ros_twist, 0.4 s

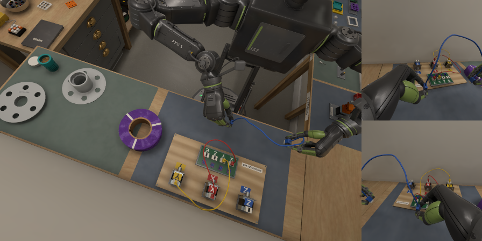R 445 -67 175, 3 71 -70, 100 -5 0, 4, tips 15 33 125, 16 58 126, 7 45 63, -10 43 56, -22 42 51. L 443 152 177, 3 -72 -69, -100 -6 1, 3, tips 15 -34 125, 16 -59 127, 7 -45 63, -10 -43 56, -22 -42 51. Base. Camera 702 -200 717, -35 -5 -94, -33 94 7

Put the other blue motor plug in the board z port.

right_twist: {linear: {x: 0.007, y: -0.004, z: -0.022}, angular: {x: 0.00, y: 0.00, z: 0.00}}
right_gripper: {position: 0.000}
right_thumb: {thumb_x: 0.000, thumb_y: 0.000, thumb_z: 0.000}
right_index: {index_x: 0.000, index_y: 0.000, index_z: 0.000}
right_middle: {middle_x: 0.000, middle_y: 0.000, middle_z: 0.000}
right_ring: {ring_x: 0.000, ring_y: 0.000, ring_z: 0.000}
right_little: {little_x: 0.000, little_y: 0.000, little_z: 0.000}
left_twist: {linear: {x: 0.008, y: -0.003, z: -0.002}, angular: {x: 0.00, y: 0.00, z: 0.00}}
left_gripper: {position: 0.000}
left_thumb: {thumb_x: 0.000, thumb_y: 0.000, thumb_z: 0.000}
left_index: {index_x: 0.000, index_y: 0.000, index_z: 0.000}
left_middle: {middle_x: 0.000, middle_y: 0.000, middle_z: 0.000}
left_ring: {ring_x: 0.000, ring_y: 0.000, ring_z: 0.000}
left_little: {little_x: 0.000, little_y: 0.000, little_z: 0.000}
cmd_vel: {linear: {x: 0.000, y: 0.000}, angular: {z: 0.000}}
